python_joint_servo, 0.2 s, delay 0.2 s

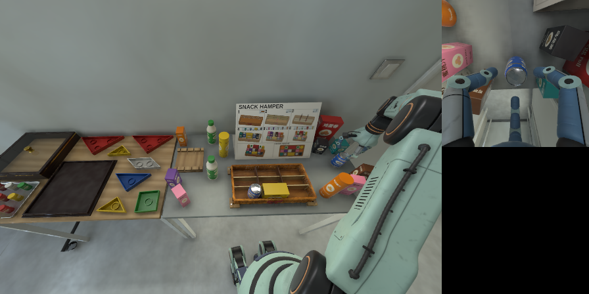R joints 50 45 68 8 62 -13, 388 -474 915, -1 1 -100, 77 -64 -1, 69, tips 0 -43 147, 37 21 146, -37 21 147. Torso joints 248. Base. Camera 49 199 1490, 62 -9 -78, -14 -99 0
arm.servo_j([0.865, 0.781, 1.184, 0.135, 1.086, -0.234])
arm.gripper.move(0.069)
arm.move_thumb(0.000, -0.043, 0.147)
arm.move_index(0.037, 0.021, 0.146)
arm.move_middle(-0.037, 0.021, 0.147)
torso.move(0.248)
base.move(0.000, 0.000, 0.000)

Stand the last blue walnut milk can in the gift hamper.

arm.servo_j([0.863, 0.781, 1.189, 0.127, 1.071, -0.230])
arm.move_thumb(0.000, -0.042, 0.146)
arm.move_middle(-0.037, 0.021, 0.146)
